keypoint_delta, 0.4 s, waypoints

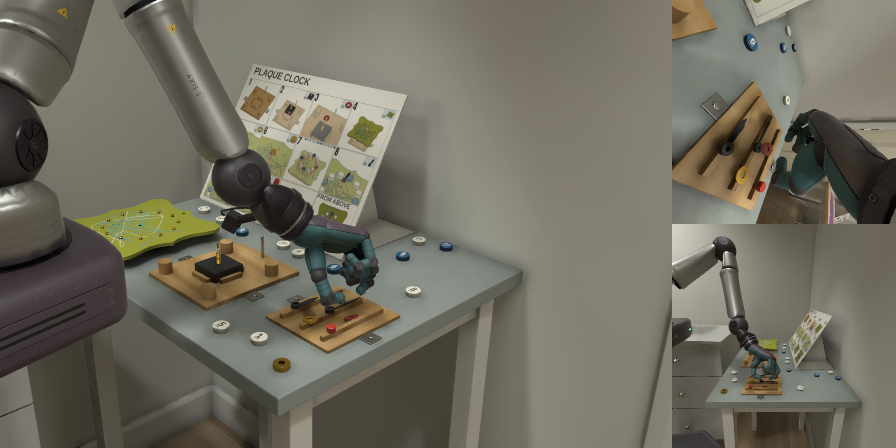R 33 469 891, 38 84 -40, 72 0 69, 14, tips 17 27 106, 17 68 107, 6 43 74, -10 40 66, -22 39 60. Base. Camera 507, 1 37 93, 100 -2 0

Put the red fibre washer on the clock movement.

R501529498496502499502502505t500500499i499500500m500500500r500500500l500500500 B500500500
